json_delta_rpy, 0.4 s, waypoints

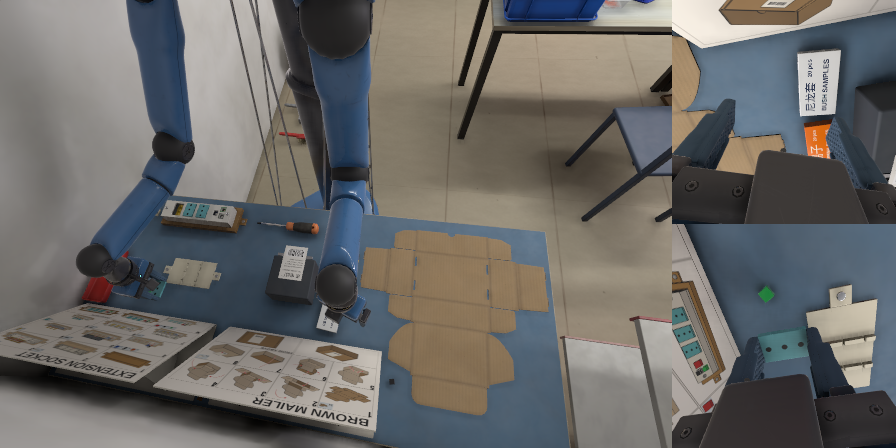R 586 -153 56, 0 0 -100, -94 -33 0, 45. L 388 360 107, 0 0 -100, 0 -100 0, 94. Base. Camera 503 496 921, -34 -30 -89, -50 86 -10

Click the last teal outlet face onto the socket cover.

{"right": {"position": {"x": -132.4, "y": -73.7, "z": 27.1}, "rotation": {"roll": 0.0, "pitch": 0.2, "yaw": 1.0}, "grip": 0.37}, "left": {"position": {"x": -0.4, "y": -0.2, "z": 0.3}}}
